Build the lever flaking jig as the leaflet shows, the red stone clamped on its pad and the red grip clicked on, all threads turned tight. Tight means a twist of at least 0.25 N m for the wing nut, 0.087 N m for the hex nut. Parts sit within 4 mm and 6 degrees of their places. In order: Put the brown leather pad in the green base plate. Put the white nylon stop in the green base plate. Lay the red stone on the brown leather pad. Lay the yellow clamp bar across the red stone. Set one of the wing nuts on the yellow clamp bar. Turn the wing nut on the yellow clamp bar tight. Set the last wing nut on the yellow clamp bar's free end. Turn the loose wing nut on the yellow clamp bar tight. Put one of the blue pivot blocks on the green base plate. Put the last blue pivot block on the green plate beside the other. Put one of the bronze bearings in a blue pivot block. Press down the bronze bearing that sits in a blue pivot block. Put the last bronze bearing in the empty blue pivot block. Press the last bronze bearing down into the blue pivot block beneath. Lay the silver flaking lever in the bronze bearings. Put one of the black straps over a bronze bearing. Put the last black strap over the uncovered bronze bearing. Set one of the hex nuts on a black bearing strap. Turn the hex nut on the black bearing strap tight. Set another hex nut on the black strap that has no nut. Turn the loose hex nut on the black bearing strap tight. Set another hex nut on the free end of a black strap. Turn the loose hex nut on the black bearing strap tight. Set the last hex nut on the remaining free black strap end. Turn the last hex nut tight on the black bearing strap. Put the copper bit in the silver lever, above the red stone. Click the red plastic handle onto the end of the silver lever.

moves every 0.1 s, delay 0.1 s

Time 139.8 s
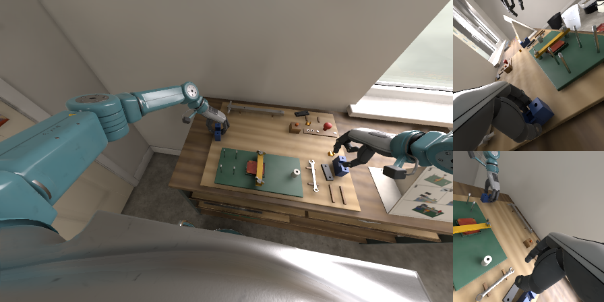C558 R587599307500600500481500598019t515523624i515571626m507543574e629569224 L490638364500600501400500499027t516475624i524433626m506434625e429565312

Lt500497501i500506500m500499500
Li500501500m500498500
Lt500491498i499505498m500505498
L500501500t501481494i498509497m500511496
Lt503473490i498514495m499515494
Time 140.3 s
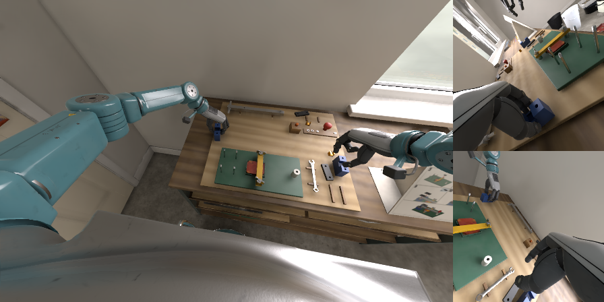C558 R587599307500600500481500598019t515523624i515571626m507543574e629569224 L490639364500600501400500499021t515473624i524436625m507436625e429565312

Li498514495m499513495
L500500500t503473490i498515495m499514495
hold
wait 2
L500496500
L500489500
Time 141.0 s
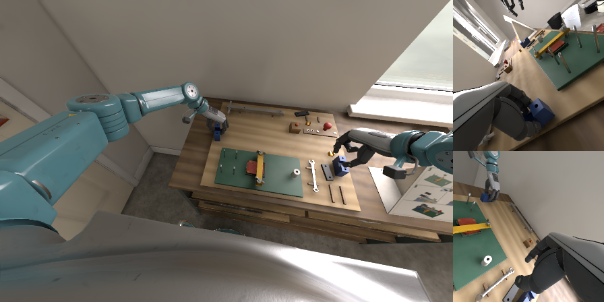C558 R587599307500600500481500598019t515523624i515571626m507543574e629569224 L490638364500600501400500499020t516472624i524437625m506437625e429565312

L500478501
L500469501
L501459499500498500500
L502455496500494500500e480471503
L504465491500489500500
